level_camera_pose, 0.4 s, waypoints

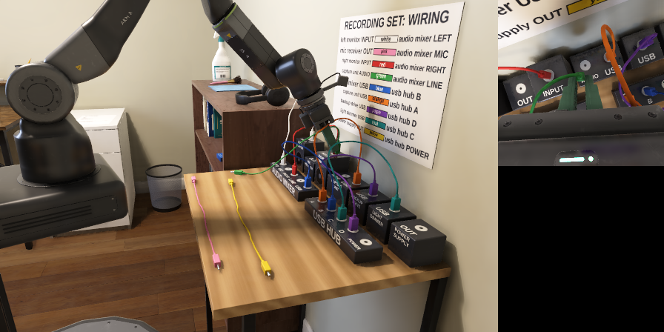R 222 252 865, 47 88 -1, -1 0 -100, 11. Base. Camera 1153, 0 34 94, 100 0 0
R555563466547588499499500400011 B500500500

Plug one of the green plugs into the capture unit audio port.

R562573464548588499499500400000
